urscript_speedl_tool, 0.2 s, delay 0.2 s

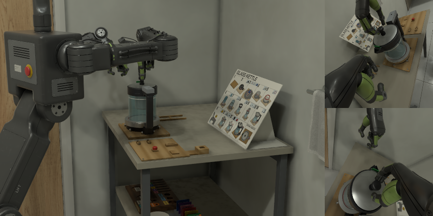R -91 375 2107, -1 100 -1, -3 1 100, 35, tips 15 22 124, 24 71 125, 6 72 125, -10 40 62, -21 39 58. L -217 403 2265, -2 100 0, -91 -2 42, 20, tips 17 -23 106, 17 -72 107, 6 -44 74, -10 -40 66, -21 -39 60. Base. Camera 623, 0 24 97, 100 0 0

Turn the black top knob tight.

speedl(in_tool([-0.005, 0.001, 0.000, 0.00, 0.00, -1.63]), a=5) # right
rq_move(164) # right
set_thumb([0.000, 0.000, 0.000]) # right
set_index([0.000, 0.000, 0.000]) # right
set_middle([0.000, 0.000, 0.000]) # right
set_ring([0.000, 0.000, 0.006]) # right
set_little([0.000, 0.000, 0.000]) # right
speedl(in_tool([0.000, 0.000, 0.000, 0.00, 0.00, 0.00]), a=5) # left
rq_move(201) # left
set_thumb([0.000, 0.000, 0.000]) # left
set_index([0.000, 0.000, 0.000]) # left
set_middle([0.000, 0.000, 0.000]) # left
set_ring([0.000, 0.000, 0.000]) # left
set_little([0.000, 0.000, 0.000]) # left
set_base([0.000, 0.000, 0.00])
